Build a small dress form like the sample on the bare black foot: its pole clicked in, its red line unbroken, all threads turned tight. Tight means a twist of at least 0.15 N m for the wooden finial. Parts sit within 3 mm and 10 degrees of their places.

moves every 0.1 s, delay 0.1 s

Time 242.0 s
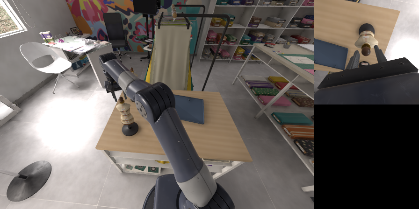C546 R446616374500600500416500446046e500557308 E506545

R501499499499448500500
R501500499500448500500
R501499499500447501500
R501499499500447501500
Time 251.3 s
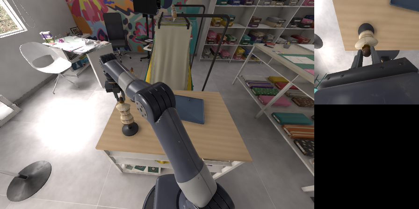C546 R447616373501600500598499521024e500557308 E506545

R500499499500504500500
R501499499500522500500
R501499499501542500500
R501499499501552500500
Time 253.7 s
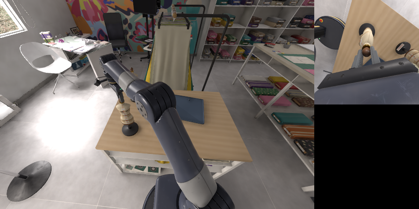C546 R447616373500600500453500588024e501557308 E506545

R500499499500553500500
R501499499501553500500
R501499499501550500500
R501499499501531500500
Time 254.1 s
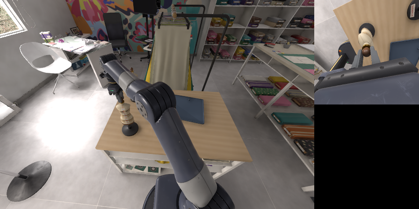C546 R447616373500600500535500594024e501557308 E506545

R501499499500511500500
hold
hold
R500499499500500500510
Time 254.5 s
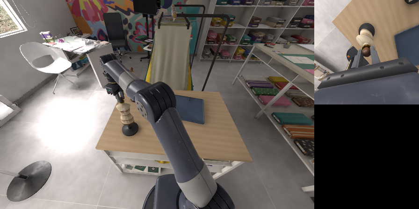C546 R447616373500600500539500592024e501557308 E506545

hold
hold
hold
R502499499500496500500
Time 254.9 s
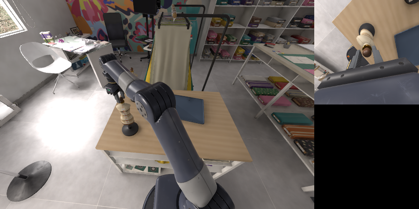C546 R447616373500600500539500592034e501557308 E506545

R502499499500477500500
R501499499500457500500
R501499499500448501500
R501499499500447501500
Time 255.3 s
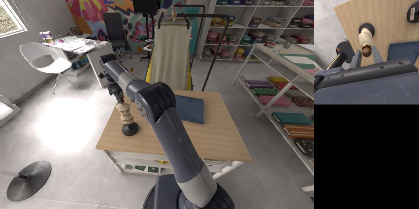C546 R447616373500600500475500597034e501557308 E506545

R501499499500447500500
R501500499499447500500
R501499499499446500500
R501499500500446501500
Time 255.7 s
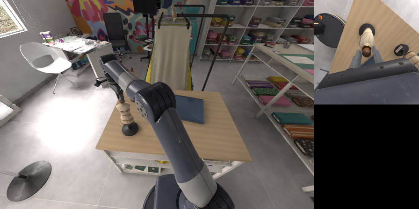C546 R447616373500600500418500558034e501557308 E506545

R501499499500446501500
R501499499500446500500
R501499499500447500500
R501499499499447500500
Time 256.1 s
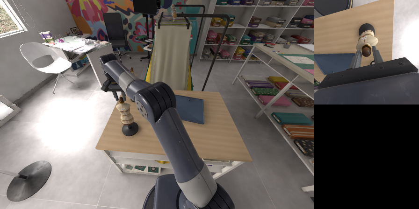C546 R447616373500600500405500469034e501557308 E506545

R501499499499446500500
R501499499500446501500
R501499499500447501500
R502499499500446500500
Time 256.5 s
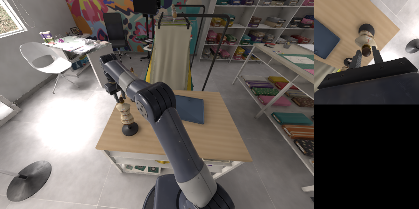C546 R447616373500600500449500414034e501557308 E506545

R501499499500447500500
R501499499499447500500
R501499499499446500500
R501499499500446501500
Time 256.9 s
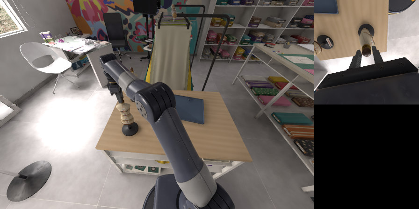C546 R447616373500600499527499404034e500557308 E506545

R501499499500446501500
R501499499500447500500
R501499499500447500500
R501499499500447501500
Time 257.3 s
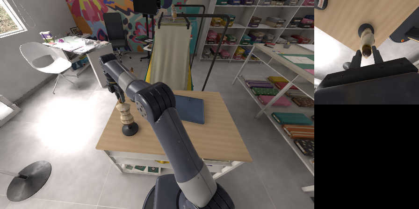C546 R447616373501600500589499455034e500557308 E506545

R501499499500447501500
R501499499500450500500
R501499499500469500500
R501499499500489500500
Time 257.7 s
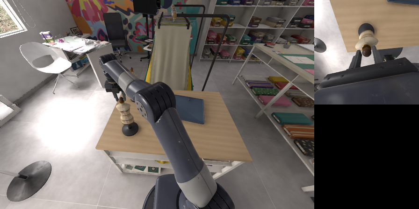C546 R447616373500600500598500521034e501557308 E506545

hold
hold
R501499499500500500466
hold
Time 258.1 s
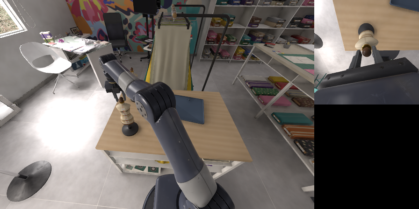C546 R447616373500600500598499521032e501557308 E506545

hold
hold
R501499499500504500500
R501499499500523500500
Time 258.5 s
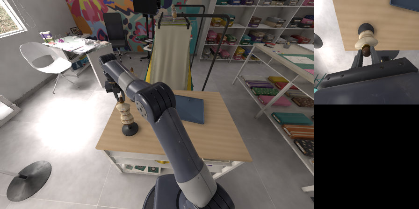C546 R447616373501600500598499519024e500557308 E506545

R501500499500543500500
R501499499501552500500
R501499499501554500500
R501499499500554500500
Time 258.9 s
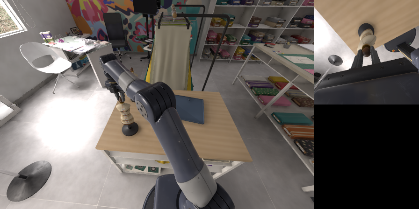C546 R447616373500600500586500449024e501557308 E506545

R501499499500554500500
R501500499500554499500
R501500499500553499500
R501499499501553499500
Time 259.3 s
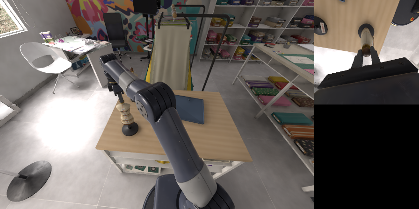C546 R447616373500600500522500402024e501557308 E506545

R501499499501554500500
R500499499501554500500
R500499499500553500500
R501500499501554500500
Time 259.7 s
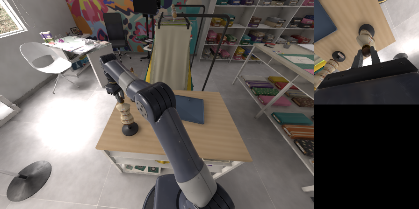C546 R447616373500600499435500424024e501557308 E506545

R501500499501554500500
R501499500500554499500
R501499500500554499500
R501499499501553500500
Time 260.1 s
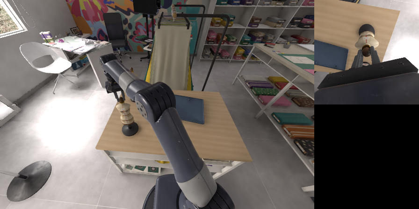C546 R447616373500600499401500485024e501557308 E506545

R501499499501553500500
R501499499501553499500
R501499499501554499500
R501499499501555499500
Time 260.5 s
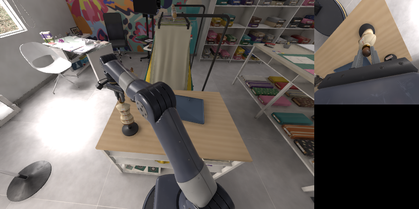C546 R447616373500600500428500570024e501557308 E506545

R501499499500553500500
R501499499500554500500
R501499499500553500500
R501499499501553499500
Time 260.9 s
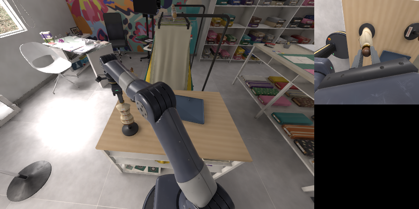C546 R447616373500600500491500600024e501557308 E506545

R501499499501550499500
R501499499500532500500
hold
hold
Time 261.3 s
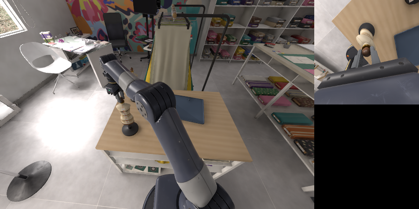C546 R447616373500600500539500592024e501557308 E506545

hold
R501499499500500500510
hold
hold
hold
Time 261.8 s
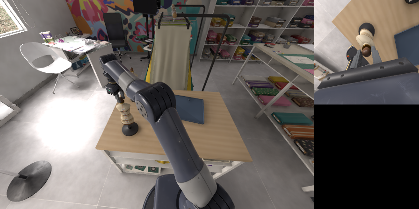C546 R447616373500600500539500592034e501557308 E506545

R501499499500488500500
R501499499500466501500
R500499499500451501500
R501499499500447500500
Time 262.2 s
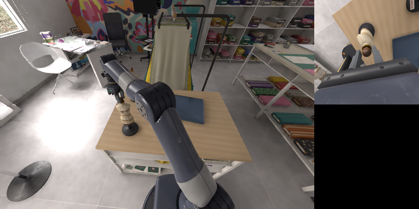C546 R447616373500600500496500600034e501557308 E506545

R501500499500446500500
R501499499499446501500
R501499499499446501500
R501499500500447500500
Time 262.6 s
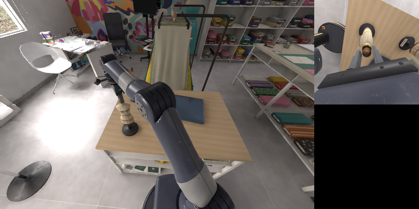C546 R447616373500600500431500572034e501557308 E506545

R501499499500447500500
R501499499500447501500
R501499499499446501500
R501499499499446500500
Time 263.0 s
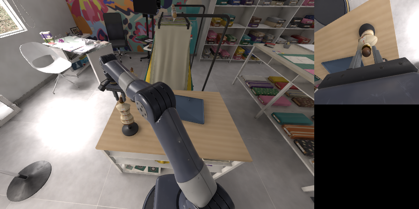C546 R447616373500600500400500500034e501557308 E506545

R501500499500447500500
R501499499500447501500
R501498499500446501500
R501499499500446500500
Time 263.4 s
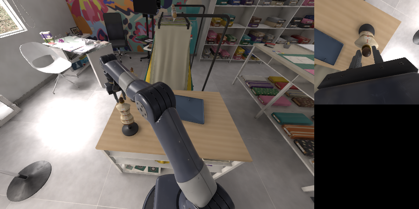C546 R447616373500600500440500420034e501557308 E506545

R501499499500447500500
R501499499500447500500
R502499499500447500500
R501499499499446500500
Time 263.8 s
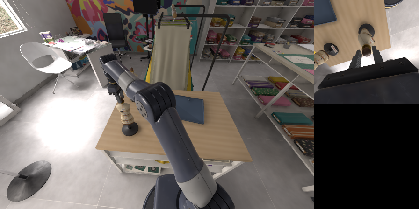C546 R447616373500600500507500400034e501557308 E506545

R501499499499447501500
R501500499500446501500
R501499499500446500500
R501499499500447500500
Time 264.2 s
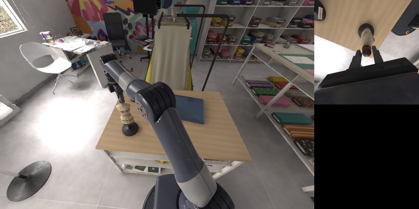C546 R447616373500600500584500446034e500557308 E506545

R501499499500447501500
R501499499500447501500
R501499499500459500500
R501499499500481500500
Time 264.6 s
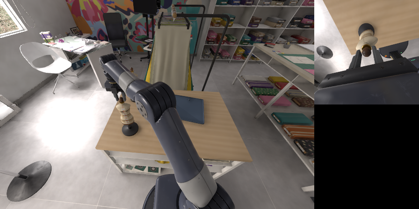C546 R447616373500600500599500511034e501557308 E506545

hold
hold
hold
R501499499500500500466
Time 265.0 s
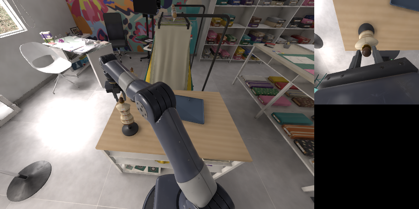C546 R447616373500600500598500521034e501557308 E506545

hold
hold
hold
hold
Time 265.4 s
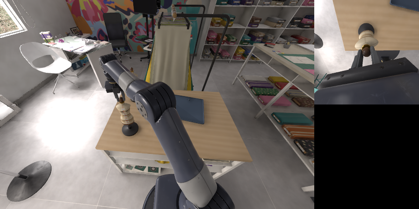C546 R447616373500600500598500521024e501557308 E506545

hold
R501500499500512500500
R501500499500534500500
R501500499500549500500
R501500499500553500500
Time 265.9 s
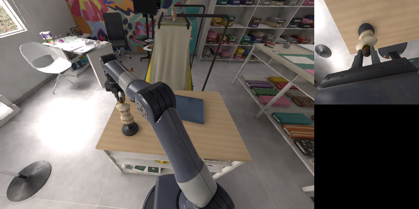C546 R447616373500600500597500477024e501557308 E506545

R501500499501553499500
R501500499501553499500
R501500499500554500500
R501500499500554500500
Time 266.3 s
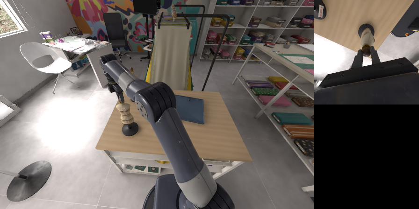C546 R447616373500600500540500408024e501557308 E506545

R501500499500553500500
R501500499500553499500
R501500499500554499500
R501500499501553500500
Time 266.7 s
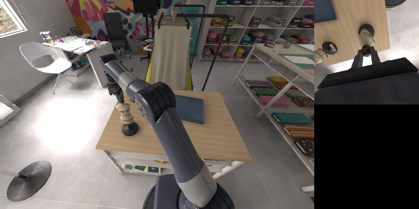C546 R447616373500600500461500408024e501557308 E506545

R501500499501553500500
R501500500500554500500
R501500500500554499500
R501500499501554499500
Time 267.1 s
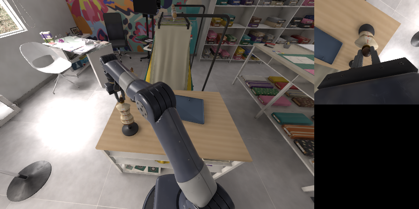C546 R447616373500600499410499456024e501557308 E506545

R501500499501553499500
R501499499501553500500
R501499499501554500500
R501500499501554499500
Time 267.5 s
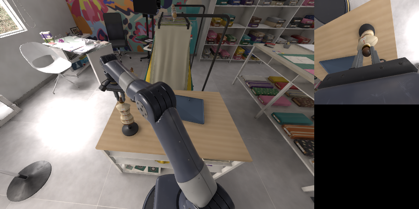C546 R447617373500600500411499545024e501556308 E506545

R501500499500554499500
R501499499500553500500
R501499499500553500500
R501499499500554499500
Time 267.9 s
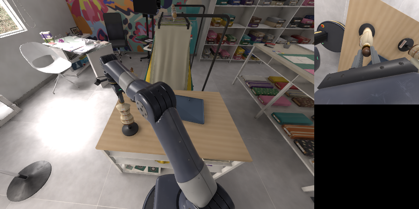C546 R447617373500600500461500592024e501557308 E506545

R501499499500554499500
R501499499501554500500
R501499499501541500500
R501499500500519500500
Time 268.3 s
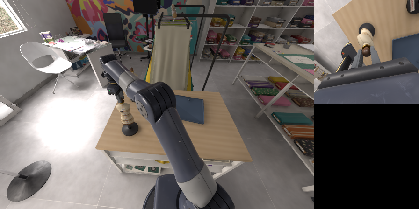C546 R447617373500600500537500593024e501557308 E506545

R501499499500505500500
R501499499
hold
hold
R501499499501500500510
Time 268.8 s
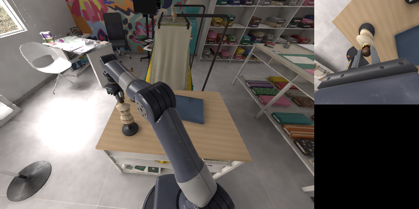C546 R447617373500600500539500592024e501557308 E506545

hold
hold
hold
R501500499500488500500
